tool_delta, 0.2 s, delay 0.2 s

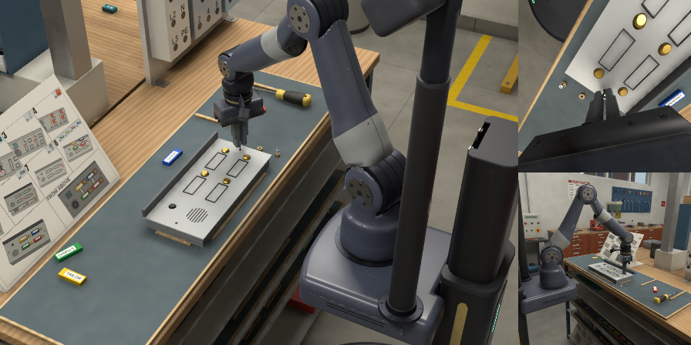R -65 1217 1580, 0 100 0, -89 0 -46, 8. Base. Camera 1293, -1 64 77, 100 2 0

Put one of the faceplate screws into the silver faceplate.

R500500510500500500492 B500500500
